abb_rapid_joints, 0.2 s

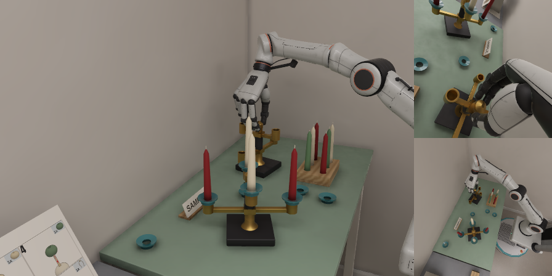R joints 16 52 34 -14 118 -134, 740 -108 185, -3 -19 -98, 17 97 -19, 27, tips 21 38 176, 34 87 177, 9 84 178, -14 57 94, -30 56 85. Torso joints 368. Base. Camera 112 1088 627, 55 -76 -34, -82 -58 -3
MoveAbsJ [15.7,52.4,33.9,-13.6,117.8,-133.6], vmax, fine, tool0;
g_MoveTo 26.9;
Set_thumb [21.5,37.6,176.2];
Set_index [33.6,87.2,177.4];
Set_middle [9.0,84.2,178.2];
Set_ring [-14.1,56.9,93.8];
Set_little [-30.2,55.5,84.7];
Set_torso [368.4];
Set_base [0.0,0.0,0.0];

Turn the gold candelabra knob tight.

MoveAbsJ [16.0,48.5,40.8,-9.3,109.6,-124.3], vmax, fine, tool0;
g_MoveTo 26.1;
Set_thumb [21.7,38.0,176.2];
Set_index [33.6,85.0,177.9];
Set_middle [9.0,85.6,178.0];
Set_ring [-14.2,56.6,93.6];
Set_little [-29.9,55.5,84.9];
Set_base [-0.1,-0.1,0.0];
